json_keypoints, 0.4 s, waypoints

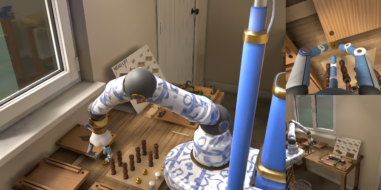R 505 99 53, 8 -8 -99, -71 -70 0, 33, tips 0 -24 147, 21 12 147, -21 12 147. Base. Camera -152 901 893, 43 -77 -47, -89 -46 -5
{"arm": {"points": [495.5, 109.1, 172.3, 524.3, 117.9, 53.2, 486.4, 81.0, 53.0], "thumb": [0.0, -24.3, 146.5], "index": [21.2, 12.4, 146.6], "middle": [-21.2, 12.3, 146.7]}, "base": [0.0, 0.0, 0.000]}

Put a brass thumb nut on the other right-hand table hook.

{"arm": {"points": [502.0, 108.0, 138.0, 524.7, 112.9, 17.4, 487.3, 76.2, 20.3], "thumb": [0.0, -23.4, 146.5], "index": [21.2, 12.6, 146.5], "middle": [-21.4, 12.3, 146.7]}, "base": [-0.1, -0.1, 0.000]}
